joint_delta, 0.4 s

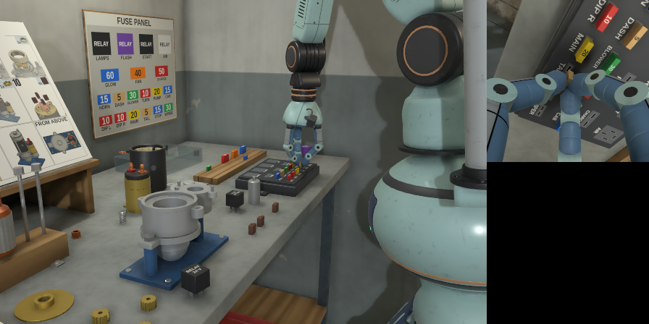R joints 30 24 135 15 15 -45, 278 -175 57, 1 0 -100, 100 1 1, 0, tips 0 -9 145, 5 5 143, -4 5 144. Torso joints 282. Base. Camera -36 836 329, 41 -88 -26, -91 -42 0

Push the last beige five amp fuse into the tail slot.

R501511497508492495545t500532475i467478462m534477459
